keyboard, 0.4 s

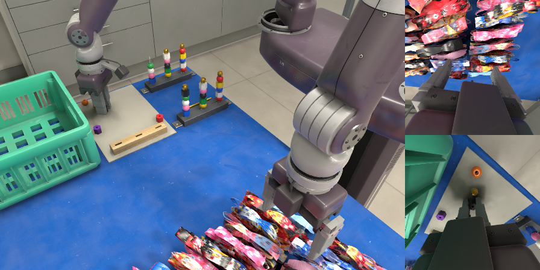R -276 547 702, 1 100 0, 18 0 98, 17. L 146 459 279, 0 100 0, -56 0 83, 94. Base. Camera 566, 0 68 73, 100 0 0

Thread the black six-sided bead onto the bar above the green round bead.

R> d13 r21 w12 q2 l1 x17
